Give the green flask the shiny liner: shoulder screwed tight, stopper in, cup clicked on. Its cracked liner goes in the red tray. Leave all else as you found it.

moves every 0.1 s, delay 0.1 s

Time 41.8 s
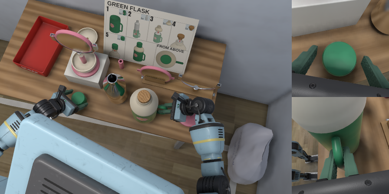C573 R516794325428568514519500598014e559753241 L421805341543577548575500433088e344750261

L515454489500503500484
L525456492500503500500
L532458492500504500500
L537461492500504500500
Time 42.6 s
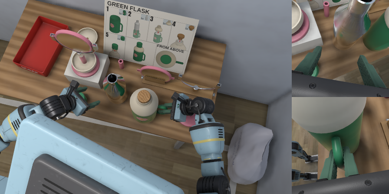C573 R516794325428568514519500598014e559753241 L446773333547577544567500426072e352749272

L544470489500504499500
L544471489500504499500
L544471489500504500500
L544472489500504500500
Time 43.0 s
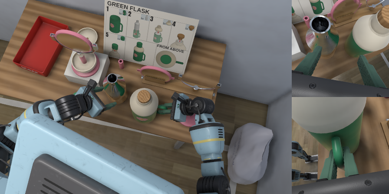C573 R516794325428568514519500598014e559753241 L467758328551577540562500421072e373750285

L545472489500504500500
L542474490500503500500
L538477491500502500500
L528483493
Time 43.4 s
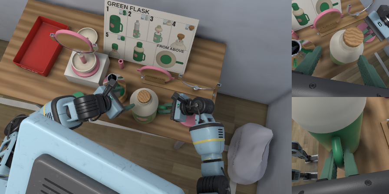C573 R516794325428568514519500598014e559753241 L485747323552577537558500419072e392746293

L519488496500501500500
L509494498
hold
hold
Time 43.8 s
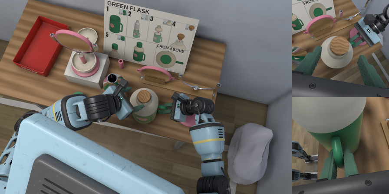C573 R516794325428568514519500598014e559753241 L490744322552577537557500418072e398744294

L504506504
L508513507
L511518508
L513519508
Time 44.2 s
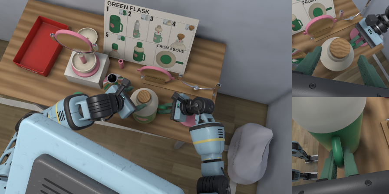C573 R516794325428568514519500598014e559753241 L493747324552577537558500418072e398745294

L513518508
L511517508
L509514507
L507511505
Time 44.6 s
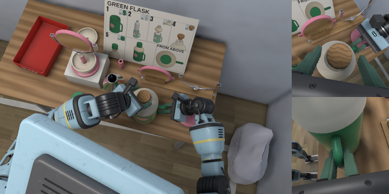C573 R516794325428568514519500598014e559753241 L498755327552577537558500418072e401747293

hold
L501502501
L500500500
L500500500500500500460
L500500500500500500460
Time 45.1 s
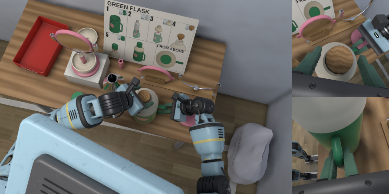C573 R516794325428568514519500598014e559753241 L499757328553577537558500418072e402747292

L500500500500500500460
L500500500500500500460
L500500500500500500490
L500500500500500500490
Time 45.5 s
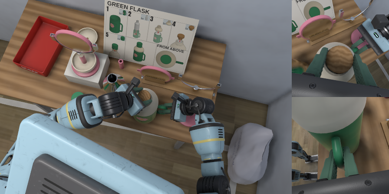C573 R516794325428568514519500598014e559753241 L499757328553577537558500418050e402747292

L500500500500500500490
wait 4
L500492500
L500484500
L499477500
L495474500
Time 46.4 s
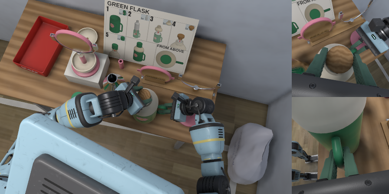C573 R516794325428568514519500598014e559753241 L499751328553577537558500418050e403745294

L486475498
L476480497
L466488496
L459497495
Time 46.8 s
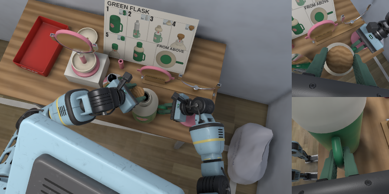C573 R516794325428568514519500598014e559753241 L489743327553576537557500418050e397742296

L457509496
L458520497
L462531498e458516477
L465538499
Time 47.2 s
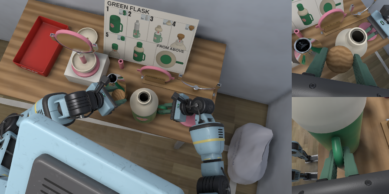C573 R516794325428568514519500598014e559753241 L473748326553577537557500418050e383745292

L469543500
L472545501
L475546503500501500500
L477547504
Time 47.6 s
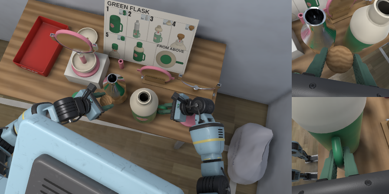C573 R516794325428568514519500598014e559753241 L460767326553577537557500418050e366751280

L479548505
L481549506
L483550508
L486549509
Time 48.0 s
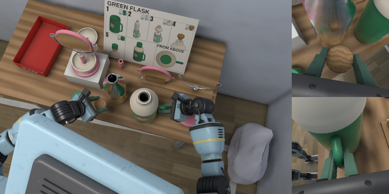C573 R516794325428568514519500598014e559753241 L452788328553577536557500418050e357754270

L490545508
L494539505
L497530503
L499520500
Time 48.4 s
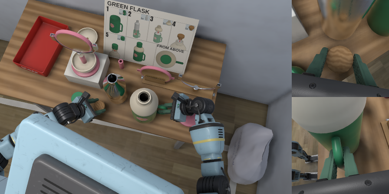C573 R516794325428568514519500598014e559753241 L448807332553577537557500418050e357757266

L500510500
hold
hold
hold
hold
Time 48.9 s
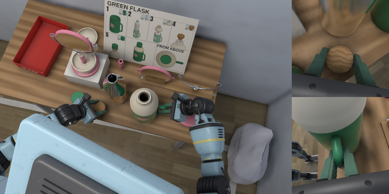C573 R516794325428568514519500598014e559753241 L448811332553576537557500418050e358758265

L500500500
L500502500
L500504500
L500504500
L500504500
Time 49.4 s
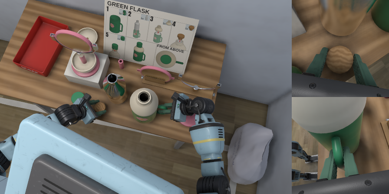C573 R516794325428568514519500598014e559753241 L448812332553576537557500418050e358759265

L500505500
L500505500
L500500500
hold
L500500500
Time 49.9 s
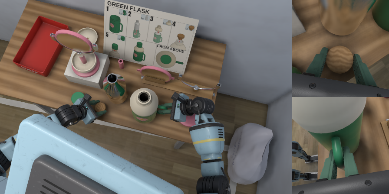C573 R516794325428568514519500598014e559753241 L448813332553576537557500418050e359759265

hold
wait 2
L500500500500500500523
hold
hold
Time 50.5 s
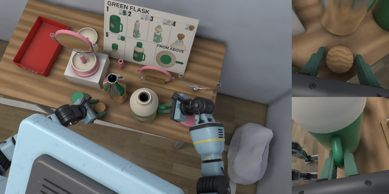C573 R516794325428568514519500598014e559753241 L448813332553576537557500418067e359759265

hold
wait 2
L497491498
L493482495500501501500
L493475493502505503500
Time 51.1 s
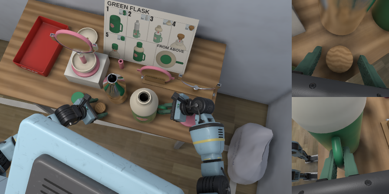C573 R516794325428568514519500598014e559753241 L447810331553576537557500418073e356757265

L495471492505510507500
L501464492509519513500
L508458491512528518500
L513457491514535521500
